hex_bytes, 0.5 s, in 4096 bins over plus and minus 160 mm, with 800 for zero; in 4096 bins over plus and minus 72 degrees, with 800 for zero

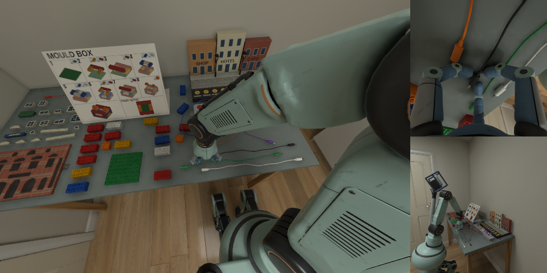R 0 554 216, 0 100 0, 13 0 -99, 24, tips 0 -20 132, 17 10 132, -17 10 132. Base. Camera 553, 0 87 50, 100 0 0

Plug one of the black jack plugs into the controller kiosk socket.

800800800800800800E6380084180A7C67E980D83A7E880B800800800
